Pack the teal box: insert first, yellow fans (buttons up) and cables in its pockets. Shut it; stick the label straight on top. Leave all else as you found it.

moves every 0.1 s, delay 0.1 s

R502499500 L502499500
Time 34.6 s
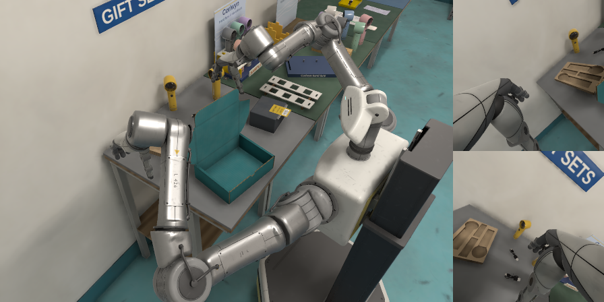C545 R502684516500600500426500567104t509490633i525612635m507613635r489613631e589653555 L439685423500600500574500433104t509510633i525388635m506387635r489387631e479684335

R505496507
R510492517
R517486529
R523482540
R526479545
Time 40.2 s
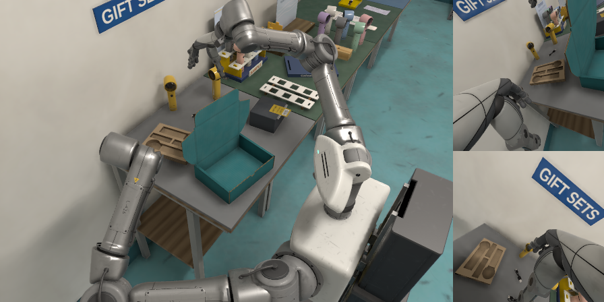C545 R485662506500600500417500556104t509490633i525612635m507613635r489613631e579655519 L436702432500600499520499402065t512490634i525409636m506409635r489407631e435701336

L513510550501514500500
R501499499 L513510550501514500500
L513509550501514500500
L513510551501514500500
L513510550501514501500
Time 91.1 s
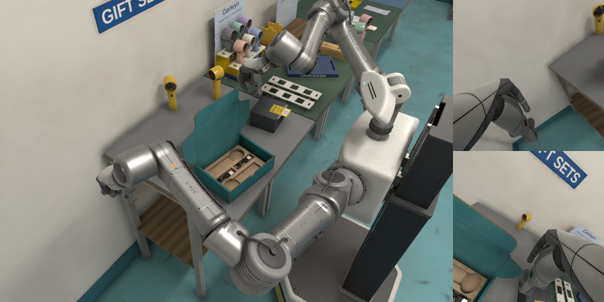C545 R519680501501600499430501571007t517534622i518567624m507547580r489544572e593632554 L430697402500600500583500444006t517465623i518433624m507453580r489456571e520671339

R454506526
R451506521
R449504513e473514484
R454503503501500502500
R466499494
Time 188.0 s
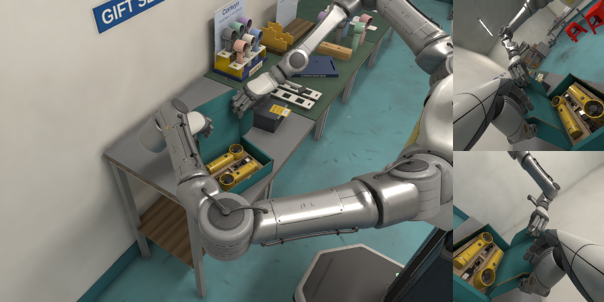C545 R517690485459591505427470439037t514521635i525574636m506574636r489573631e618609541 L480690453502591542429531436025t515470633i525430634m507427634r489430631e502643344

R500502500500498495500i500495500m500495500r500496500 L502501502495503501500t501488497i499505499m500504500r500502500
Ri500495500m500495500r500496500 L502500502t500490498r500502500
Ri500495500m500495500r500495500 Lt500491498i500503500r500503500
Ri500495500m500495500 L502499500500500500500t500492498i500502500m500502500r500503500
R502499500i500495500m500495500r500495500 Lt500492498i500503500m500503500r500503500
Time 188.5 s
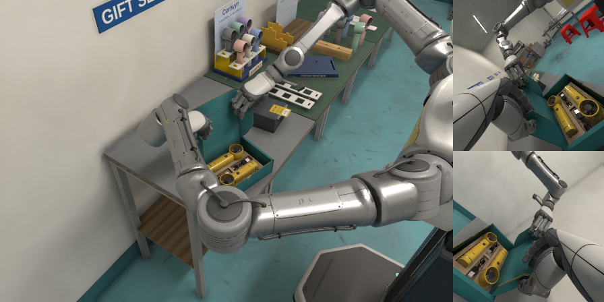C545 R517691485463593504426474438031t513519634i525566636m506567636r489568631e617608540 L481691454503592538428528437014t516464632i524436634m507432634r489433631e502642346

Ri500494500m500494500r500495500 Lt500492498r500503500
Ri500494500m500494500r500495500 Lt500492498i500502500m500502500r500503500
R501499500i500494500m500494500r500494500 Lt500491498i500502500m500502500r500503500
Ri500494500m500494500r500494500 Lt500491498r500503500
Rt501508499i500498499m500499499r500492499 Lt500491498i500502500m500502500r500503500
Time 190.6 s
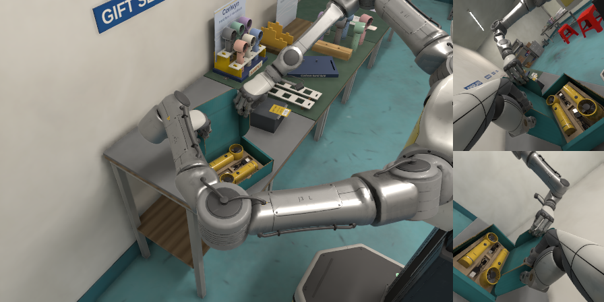C545 R516691485465594504426475438000t516534634i524548633m506550635r488553632e616609540 L480691454502594535427525436001t517458633i524442634m507442633r488442631e501641348

Rt501514496 Lt501489496r500501500
Lt501489496
Lt501489496
Lt501489496
Lt501489496
Lt501489496
Lt501489496
Lt501489496
Rt502514496i498495498m500497498 Lt501489496i499505498
R505501495504500503500 L504502495503501503500t501489496
R509504489508500507500 L506505489507500506500t501489496
R513507484512500510500 L509508484510500509500t500489496
R514510483513500511500 L511511483513501511500t500490497
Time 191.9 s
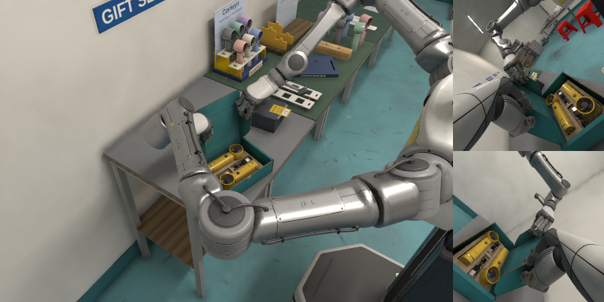C545 R518692482459590511428475436000t516534634i523548633m506550635r488553632e615605537 L482692451496591541426525438000t517457633i524441634m507442634r488442632e502642343

R514512483514500512500t502514496i499494497r501499500 L512513484514501512500t500490497
R514514484514500512500e476498481 L512515485514500512500t500491497i499506498e512510467
R513516486514500511500e476511487 L512517486514500512500t500491497
R512518487514500511500t502514496r500497499e476521491 L512518488514500512500t500491497m500502499
R511519488514500512500e475530492 L511520489514500512500t500492497r500503499
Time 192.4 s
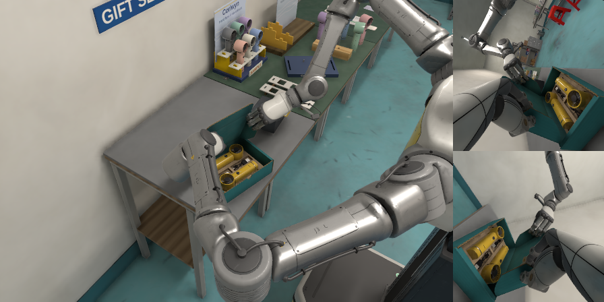C545 R525697475441574532433477429000t516534634i525548633m506550634r489553632e604599527 L488697443478575562420523444000t518456632i524441634m507441634r488442632e509646324

R511521489514500512500e477538496 L510522490514500513500t500492497
R509521490514500512500e479544499 L509522491514501513500t500492497
R509522491513500512500e481549499 L509522492514501512500t500491498
R508522492513500512500t502514496i497493497r500498499e483551497 L509523492514500512500t500491497
R508522493514500512500e487553498 L508523493514500512500t500491497
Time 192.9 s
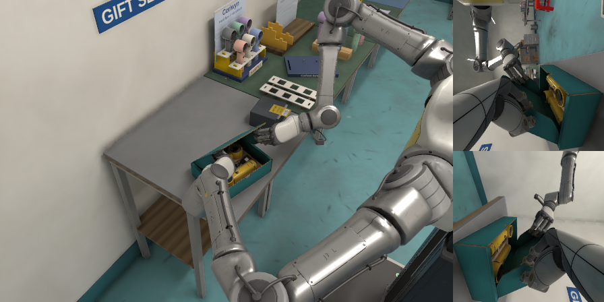C545 R529707469426547549438482423000t516534634i525548634m506550634r489552632e591624524 L492707438463547580415518450000t517457633i524441634m507442634r488443632e520662309

R506519494512500510500e492548498 L506520495512500511500t500491497e523551492
R505514496508500508500e495537498 L504515496509500508500t500491497e521544495
R503508498505500505500e498522498 L503509498505500505500t500491497e514528498
Lt500491497
Lt500491497
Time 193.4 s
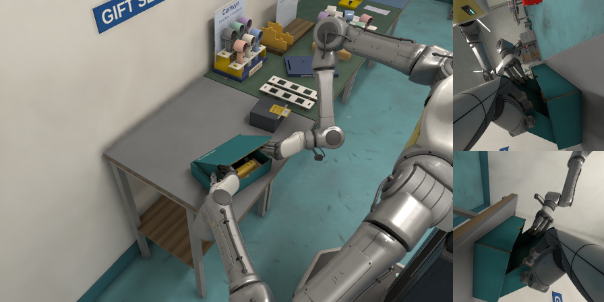C545 R531713467422531554440486421000t516534634i524548633m506550634r489552632e589639523 L494713436458531585413514452000t517457633i524442634m507441634r488442632e528678305

Lt500491497
Rt502512497r500499499 Lt499491497
R501500500t501505499i499497499m500499499r500499500 Lt499491497
R502499500t500499500i500501500m500501500r500501500e504507505 Lt499491497
R503499499e508509509 Lt499491497
R504498499m500501500r500501500e507510507 Lt499491497
R508497496t500500499i500502501m500501500r500502500e508512508 Lt499491497
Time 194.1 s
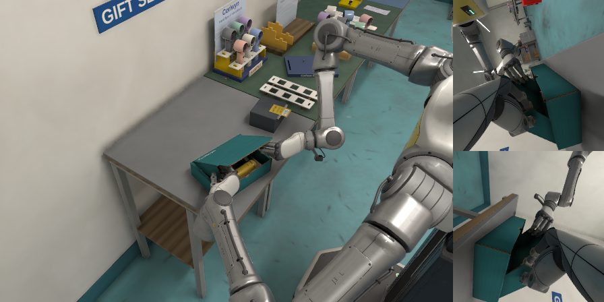C545 R531713467422531554440486421002t515532634i524548634m506551634r489553632e590642525 L494713436458531585413514452000t517457633i524442634m507441634r488442632e528679305

R512495493t500499500i500503501m500503500r500503500e510515510 Lt499491497
R517494490t499495500i502511502m500508501r500507500e511519510 Lt499491497
R520493488t499492500i501519500m500511499r500508499e510522507 Lt499491497
R523492489t498491500i501525498m500517500r500513499e507518504 Lt499491497
R525492493t498490500i500523499m500517500r500514500 Lt499490497
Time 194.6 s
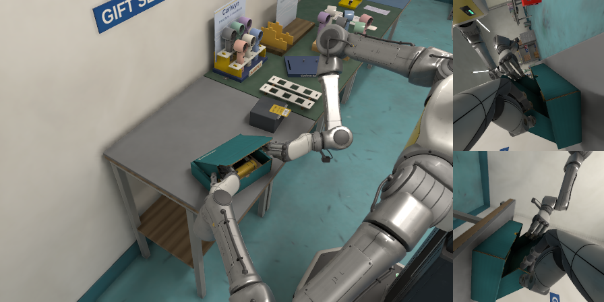C545 R537711463422531554440486421015t515527634i525557636m506559635r489560632e595650529 L494713436458531585413514452000t517457633i524442634m507441634r488442632e528679305

R529494505t498490500i500516500m500517501r500517500e520515515 Lt499490497
R533497519t498489500i500510501m500513501r500516500e538518528 Lt499490497
R528500530496504500500t498489500i500508501m500512501r500514500e547518532 L501500501t499491496
R517502535492509499500t498489500i500509500m500511500r500512500 Lt499491496
R505503533489513497500t498489500i500510500m500511500r500511500 Lt499491496
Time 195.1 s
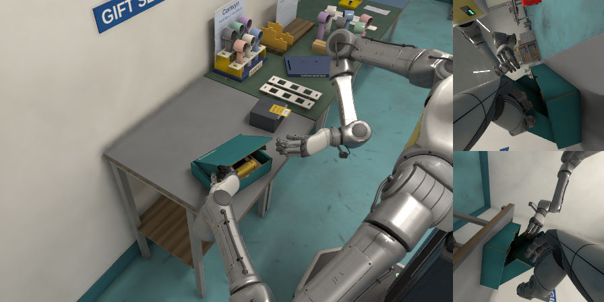C545 R553709470424534556437483424059t512510634i525585636m506585636r489585631e613660541 L494713436458531585413514452000t517457633i524442634m507441634r488442632e528679305

R497503529488514497500t498489500i500511500m500511500r500511500 Lt499490497
R493503526488514497500t498489500i500511500m500511500r500511500e515500508 Lt499490497i499506498
R492503526488514497500t498490499i500511500m500511500r500511500e511497506 Lt499490497
R491502524487515497500t499493499i499511500m500511500r500511500e507497504 L501500501t499490496
R490500520487514497500m500508500r500508500e506499503 Lt499490496
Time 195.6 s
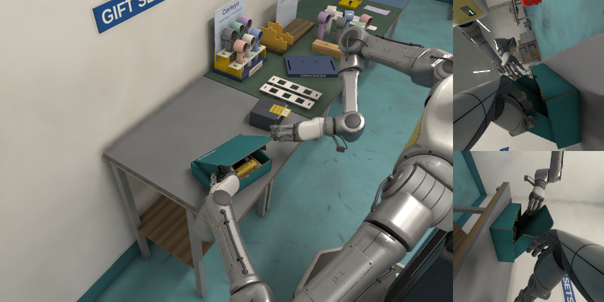C545 R551711486442551563419473448094t509492634i525603636m506602636r489603631e621659546 L494713436458531585413514452000t517457633i524442634m507441634r488442632e528679305

R488498516488514497500e502501501 Lt499490496
R487495513488514497500i500501500e498500499 Lt499490496
R486492508488514497500e491497496 Lt499490496
R486490504488514496500 Lt499490497
R484488500488514496500t500501501 Lt499490497
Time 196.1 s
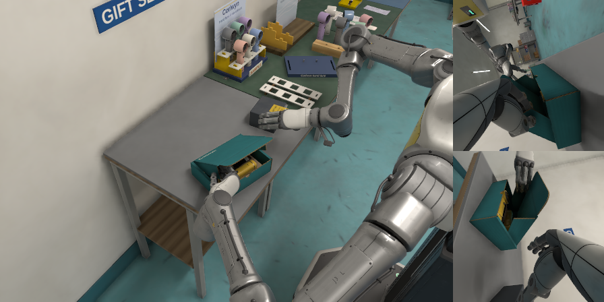C545 R545711492461568562408470475102t509490633i525609636m506608636r489609631e620659546 L494713436458531585413514452000t517457633i524442634m507441634r488442632e528679305

R483485497488514496500t500502501 Lt499490497
R483483493489514496500t500503501e476493487 Lt499490496
R482482490489515496500e472488485 Lt498490496i499506497
R481480487488515496500e472487484 Lt498490496
R481479485488514496500t500501500 Lt498490496
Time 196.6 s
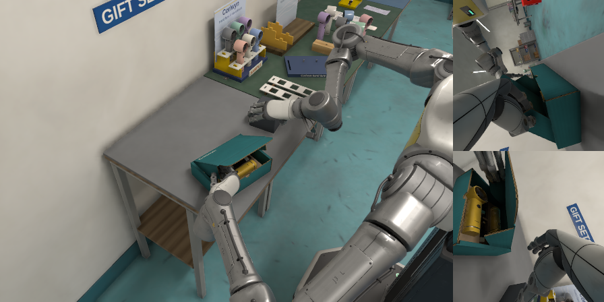C545 R535703489486584552403477510100t509493634i525609636m506608636r489609631e606654538 L494713436458531585413514452000t517457633i524442634m507441634r488442632e528679305

R481478483488514496500 Lt498490497
R481479482488514496500 Lt498490497
R482481482488513495500e475483480 Lt498490497
R483482482488513495500e476468481 Lt498490496
R484483481488513496500e478464481 Lt498490496
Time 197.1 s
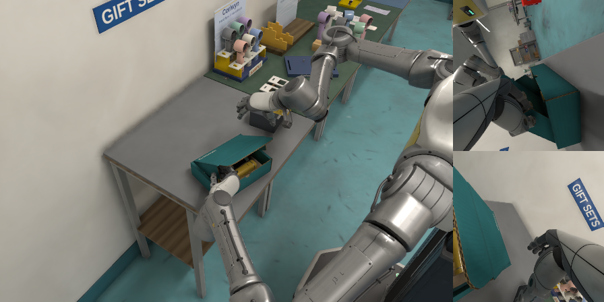C545 R525693479505594532408492538099t509494634i525609636m506608636r489609631e593646527 L494713436458531585413514452000t517457633i524442634m507441634r488442632e528679305

R485485480488513496500e481466480 Lt498490496e500502503
R486488480487513495500e484468481 Lt498490497
R487491480486513495500e487477483 Lt498490497
R489494479486512496500e488493484 Lt498490497
R490497479486512496500e488505484 Lt498490496
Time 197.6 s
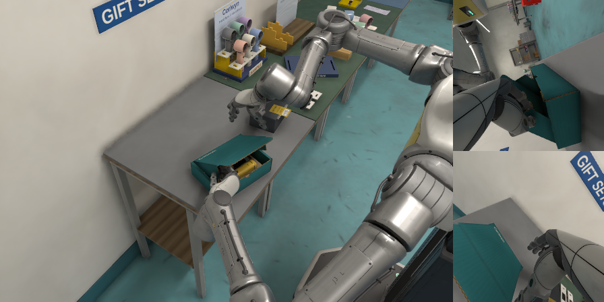C545 R517687467519598506421512560099t509494634i525609636m506608636r489609631e585633518 L494713436458531585413514452000t517457633i524442634m507441634r488442632e529679305

R492500478486512496500e489508485 Lt498490496
R493503477486512496500 Lt498490496
R495507477486511496500 Lt498490496
R497511477487510496500 Lt498490496
R501515483492507498500 Lt498490496
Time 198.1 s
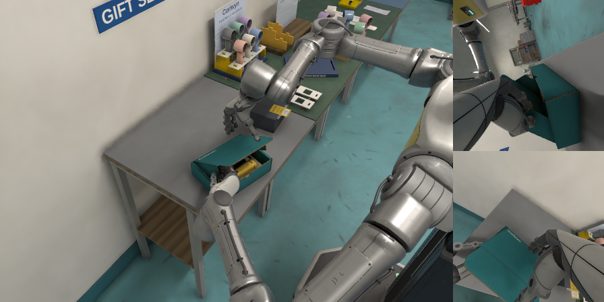C545 R513689453526594476437535569099t509494634i525609636m506608636r489609631e580639511 L494713436458531585413514452000t517457633i524442634m507441634r488442632e528679305

R505518489497503499500 Lt498490497
R506516494 Lt497490497
R505511496 Lt497490497
R503505498 Lt497490496
Lt497490496
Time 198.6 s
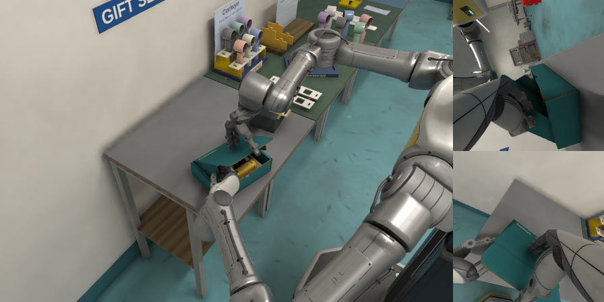C545 R515697448526592471441540570099t509494634i525609636m506608636r489609631e579644510 L494713436458531585413514452000t517457633i524442634m507441634r488442632e528679305

Lt497490496
Lt497490496
Lt498491497i499505498
Lt499496499i500502499m500501500r500501500
L502499500t500501500i500499500m500499500r500499500
L502499499e504508501
L502498498i500499500m500499500r500499500e505509500
L505497494t500500499i500499500m500498500r500499500
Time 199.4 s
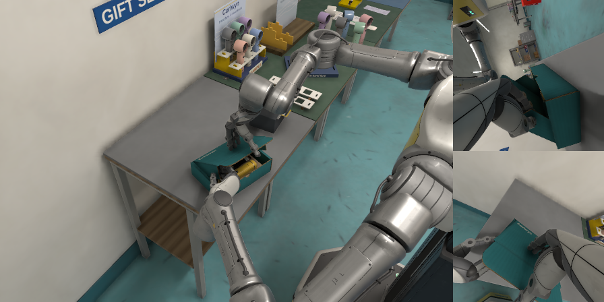C545 R515697448526592471440539570099t509494634i525609636m506608636r489609631e579644510 L494713436458531585413514452002t517459633i524441634m507441634r488441632e529680305

L507495490t500501499i500497500m500497500r500498500
R502499500 L510493485t499505500i500493501m500493501r500494499
L511492481t498512501i501489501m500489501r500491499e515503486
L509491479t498514501i501486501m500487501r500486499e518504484
L506492477t498513501i501486501m500487501r500488500e518504485
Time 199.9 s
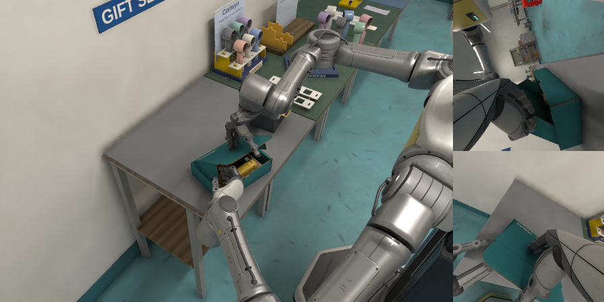C545 R515697448526592471440539570099t509494634i525609636m506609635r489609631e579644510 L497711429458531585413514452016t516465633i524434635m507433635r488434631e534679299

L494494475t498512500i500487500m500488500r500487500e517509489
L480497473t498512500i500488500m500488500r500487500e512511495
L469495480497500497500t498509500i500491500m500491500r500489500e495499504
L464492491493501493500m500494500e479488513
L467489505490501489500e468480521
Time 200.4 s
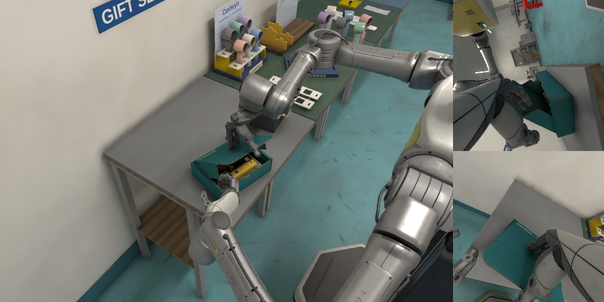C545 R515697448526592471440539570099t509494634i525609636m506609635r489609631e579644510 L491708416459533585413515452055t513485634i525414635m507414635r488414631e540681294

L473487515488501488500t500501500i500499500
L479487521486501487500
L482488525486501487500
L485490529486501487500
L487493534487501487500
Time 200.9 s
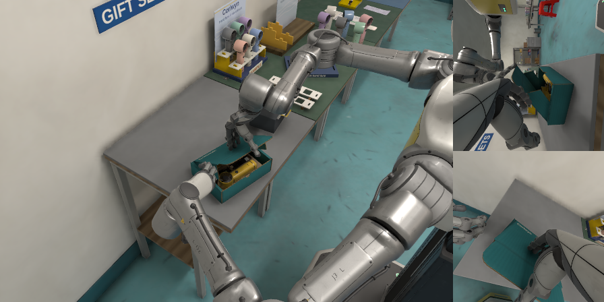C545 R515697448526592471440539570099t509494634i525609636m506609635r489609631e579644510 L476704425473561574417524450060t512487634i525412635m507411635r488411631e520670312

L490496538487500487500e470490549
Rm500499500 L493498542486500487500e472492555
L496500546486500488500e476495559
L499503549486500488500e480497564
L502504547486500488500e484496565
